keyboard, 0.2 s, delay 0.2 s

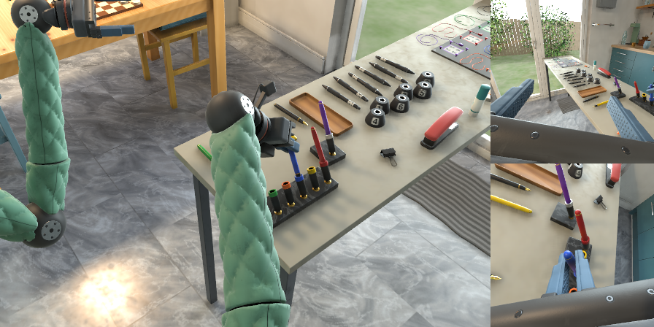R 101 637 697, 61 71 36, 78 -46 -41, 11. L -277 472 985, 97 7 23, 21 22 -95, 110. Camera 762, 0 70 71, 100 0 0

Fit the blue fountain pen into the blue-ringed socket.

R> d1 f4 s2 x3
